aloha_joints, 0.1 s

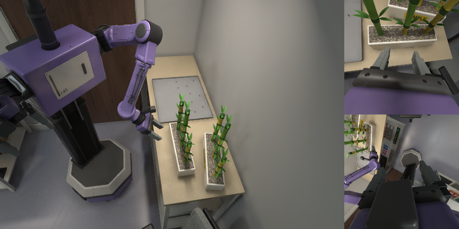R joints 154 68 67 103 -3 -131 101, 401 -292 526, 14 26 -96, -17 -94 -28, 94. L joints 120 8 37 117 38 81 123, 497 139 138, 61 36 -70, 51 -86 0, 60. Torso joints 832. Base. Camera 856 -340 1014, -33 54 -77, 81 59 6
[2.087, 0.135, 0.650, 2.043, 0.667, 1.419, 2.141, 0.64, 2.684, 1.188, 1.175, 1.801, -0.050, -2.295, 1.761, 1.00, 0.832, 0.000, 0.000, 0.000]

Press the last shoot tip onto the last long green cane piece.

done
